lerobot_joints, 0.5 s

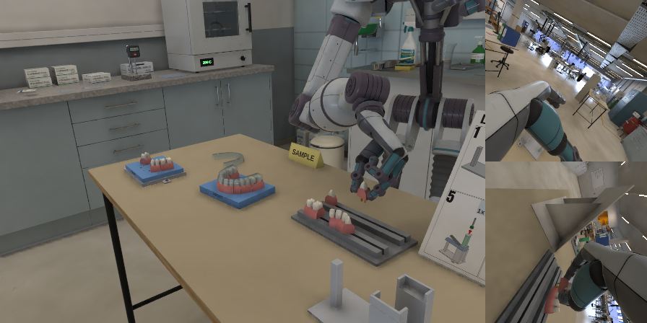R joints 38 15 -44 110 10 -64 -34, 666 78 98, 62 -20 -76, 31 95 0, 10, tips 21 37 153, 23 80 155, 9 54 83. L joints 40 33 0 124 45 -66 77, 715 221 464, 43 -81 -39, -89 -45 -5, 119, tips 21 13 152, 30 -130 154, 6 -130 154. Torso joints 527. Camera 1411 376 449, -71 -61 -34, -64 77 -6
{"right_j1.pos": 38.2, "right_j2.pos": 15.2, "right_j3.pos": -44.4, "right_j4.pos": 109.6, "right_j5.pos": 10.3, "right_j6.pos": -63.7, "right_j7.pos": -33.6, "right_grip.pos": 8, "right_thumb_x.pos": 21.4, "right_thumb_y.pos": 37.2, "right_thumb_z.pos": 153.0, "right_index_x.pos": 23.1, "right_index_y.pos": 80.4, "right_index_z.pos": 154.7, "right_middle_x.pos": 8.8, "right_middle_y.pos": 53.9, "right_middle_z.pos": 83.1, "left_j1.pos": 39.5, "left_j2.pos": 33.4, "left_j3.pos": -0.1, "left_j4.pos": 123.8, "left_j5.pos": 45.3, "left_j6.pos": -66.0, "left_j7.pos": 76.9, "left_grip.pos": 100, "left_thumb_x.pos": 21.4, "left_thumb_y.pos": 13.5, "left_thumb_z.pos": 151.9, "left_index_x.pos": 29.9, "left_index_y.pos": -129.6, "left_index_z.pos": 153.6, "left_middle_x.pos": 5.8, "left_middle_y.pos": -130.1, "left_middle_z.pos": 154.5, "t1.pos": 526.7}

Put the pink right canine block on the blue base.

{"right_j1.pos": 35.1, "right_j2.pos": 25.1, "right_j3.pos": -35.8, "right_j4.pos": 115.2, "right_j5.pos": 14.2, "right_j6.pos": -64.6, "right_j7.pos": -31.3, "right_grip.pos": 0, "right_thumb_x.pos": 21.7, "right_thumb_y.pos": 44.6, "right_thumb_z.pos": 151.3, "right_index_x.pos": 24.1, "right_index_y.pos": 72.5, "right_index_z.pos": 152.7, "right_middle_x.pos": 8.9, "right_middle_y.pos": 54.8, "right_middle_z.pos": 79.1, "left_j1.pos": 39.5, "left_j2.pos": 33.4, "left_j3.pos": -0.1, "left_j4.pos": 123.8, "left_j5.pos": 45.3, "left_j6.pos": -66.0, "left_j7.pos": 76.9, "left_grip.pos": 100, "left_thumb_x.pos": 21.3, "left_thumb_y.pos": 13.5, "left_thumb_z.pos": 151.9, "left_index_x.pos": 29.9, "left_index_y.pos": -129.5, "left_index_z.pos": 153.6, "left_middle_x.pos": 5.8, "left_middle_y.pos": -130.0, "left_middle_z.pos": 154.5, "t1.pos": 526.8}
